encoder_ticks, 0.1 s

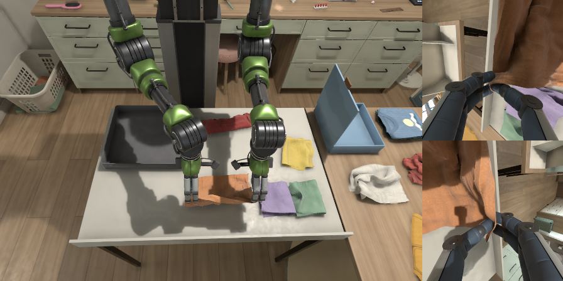R joints -31 10 82 0 -92 31, 559 8 140, 65 0 -76, 76 0 65, 0, tips 0 -6 146, 12 4 147, -12 6 148. L joints -1 1 93 0 -94 1, 562 213 138, 65 0 -76, -76 0 -65, 0, tips 0 5 145, 12 -5 147, -12 -4 147. Torso joints 800. Base. Camera 828 35 868, -55 5 -83, 4 100 3
1699,2167,2979,2045,1005,2399,0,0,-6,146,12,4,147,-12,6,148,2036,2061,3106,2050,984,2059,0,0,5,145,12,-5,147,-12,-4,147,800,0,0,2048

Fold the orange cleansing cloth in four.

1723,2223,2891,2063,1002,2376,0,0,12,137,12,-9,141,-12,-9,141,2037,2135,3006,2049,967,2058,0,0,-10,137,12,8,140,-12,8,140,800,0,0,2048
